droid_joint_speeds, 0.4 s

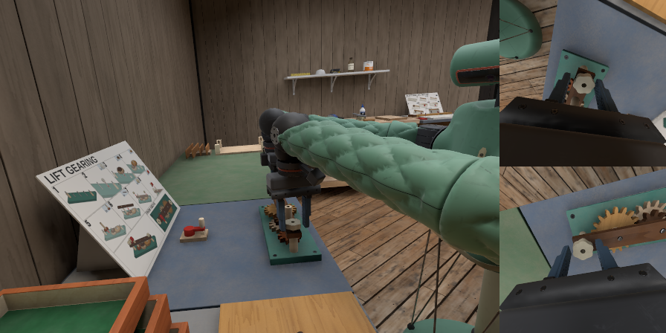R joints 99 36 -85 110 -80 97 -109, 697 -61 90, 0 0 -100, -8 100 0, 46. L joints 102 50 -88 116 -79 96 167, 680 199 90, 0 0 -100, 98 18 0, 46. Torso joints 474. Base. Camera 760 764 380, 2 -97 -25, -100 0 -7

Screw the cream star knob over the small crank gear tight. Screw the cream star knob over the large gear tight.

[0.00, 0.00, 0.00, 0.00, 0.00, 0.00, 0.00, 0.63, 0.00, 0.00, 0.00, 0.00, 0.00, 0.00, -0.01, 0.64, 0.000, 0.000, 0.000, 0.000]
